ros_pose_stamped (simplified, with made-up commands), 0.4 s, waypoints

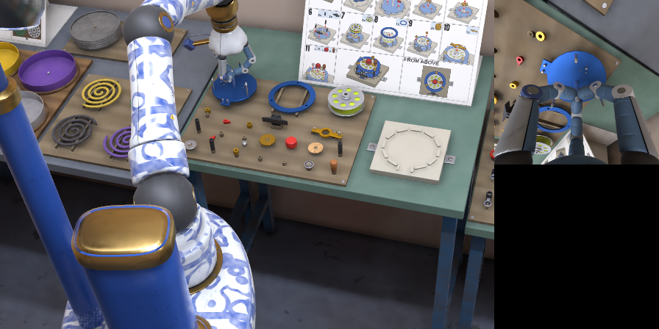R 654 -56 54, 1 0 -100, 95 -31 1, 3, tips 0 -9 132, 9 5 132, -8 5 132. Base. Camera -878 -301 1317, 69 11 -71, 5 -99 -10
pose: {position: {x: 0.6541, y: -0.0558, z: 0.0541}, orientation: {x: 0.809, y: 0.588, z: 0.003, w: 0.004}}
gripper: {position: 0.0027}
thumb: {thumb_x: 0.0000, thumb_y: -0.0085, thumb_z: 0.1319}
index: {index_x: 0.0087, index_y: 0.0052, index_z: 0.1316}
middle: {middle_x: -0.0080, middle_y: 0.0047, middle_z: 0.1317}
base: {forward: 0.0000, left: 0.0000, turn_left: 0.000}

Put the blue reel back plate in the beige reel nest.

pose: {position: {x: 0.6296, y: -0.0986, z: 0.0917}, orientation: {x: 0.809, y: 0.588, z: 0.002, w: 0.004}}
gripper: {position: 0.0000}
thumb: {thumb_x: 0.0000, thumb_y: 0.0032, thumb_z: 0.1231}
index: {index_x: -0.0076, index_y: -0.0044, index_z: 0.1176}
middle: {middle_x: 0.0078, middle_y: -0.0043, middle_z: 0.1179}
base: {forward: 0.0001, left: -0.0001, turn_left: 0.000}
